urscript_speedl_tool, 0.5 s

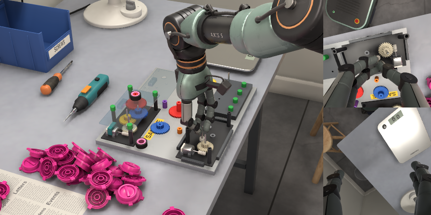R 213 519 1384, 0 100 0, -83 0 -55, 126, tips 0 -75 146, 12 74 147, -12 74 147. L 56 678 860, 11 99 -3, -62 4 -78, 0, tips 0 7 146, 12 -7 147, -12 -3 147. Base. Camera 735, -2 59 81, 100 4 0

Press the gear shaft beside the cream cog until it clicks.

speedl(in_tool([0.000, 0.000, 0.000, 0.00, 0.00, 0.00]), a=5) # right
rq_move(0) # right
set_thumb([0.000, 0.000, 0.000]) # right
set_index([0.000, 0.000, 0.000]) # right
set_middle([0.000, 0.000, 0.000]) # right
speedl(in_tool([0.000, 0.001, 0.000, 0.00, 0.00, 0.00]), a=5) # left
rq_move(231) # left
set_thumb([0.000, 0.016, 0.000]) # left
set_index([0.000, -0.016, 0.000]) # left
set_middle([0.000, -0.020, 0.000]) # left
set_base([0.000, 0.000, 0.000])
